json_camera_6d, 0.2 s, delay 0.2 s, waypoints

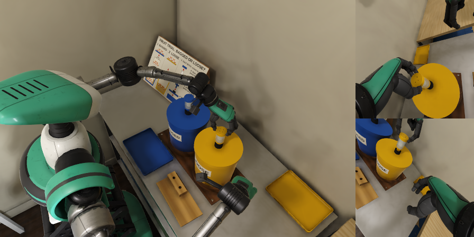R 179 260 850, -2 68 73, 56 -60 57, 44, tips 15 17 124, 24 76 125, 7 76 125, -10 40 66, -21 39 59. L 171 45 1009, 3 66 75, -93 -25 26, 35, tips 15 -21 124, 24 -71 125, 6 -70 125, -10 -43 56, -22 -42 51. Base. Camera 1898, 0 -65 -76
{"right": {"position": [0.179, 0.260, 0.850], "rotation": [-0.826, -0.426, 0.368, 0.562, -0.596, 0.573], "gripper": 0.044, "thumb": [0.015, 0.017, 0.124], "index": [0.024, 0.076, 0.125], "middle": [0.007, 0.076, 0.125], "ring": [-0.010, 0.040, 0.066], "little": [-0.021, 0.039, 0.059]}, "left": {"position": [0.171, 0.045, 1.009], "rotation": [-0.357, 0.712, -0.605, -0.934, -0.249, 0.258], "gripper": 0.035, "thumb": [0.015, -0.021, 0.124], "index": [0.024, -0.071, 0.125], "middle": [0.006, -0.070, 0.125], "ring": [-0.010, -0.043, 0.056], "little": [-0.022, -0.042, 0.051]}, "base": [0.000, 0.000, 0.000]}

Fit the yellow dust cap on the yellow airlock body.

{"right": {"position": [0.179, 0.259, 0.850], "rotation": [-0.826, -0.426, 0.368, 0.562, -0.596, 0.573], "gripper": 0.044, "thumb": [0.015, 0.018, 0.124], "index": [0.024, 0.076, 0.125], "middle": [0.006, 0.076, 0.125], "ring": [-0.010, 0.040, 0.065], "little": [-0.021, 0.040, 0.059]}, "left": {"position": [0.170, 0.052, 1.018], "rotation": [-0.358, 0.707, -0.610, -0.933, -0.254, 0.254], "gripper": 0.020, "thumb": [0.019, -0.060, 0.109], "index": [0.021, -0.049, 0.118], "middle": [0.006, -0.052, 0.118], "ring": [-0.010, -0.043, 0.056], "little": [-0.021, -0.041, 0.052]}, "base": [0.000, 0.000, 0.000]}
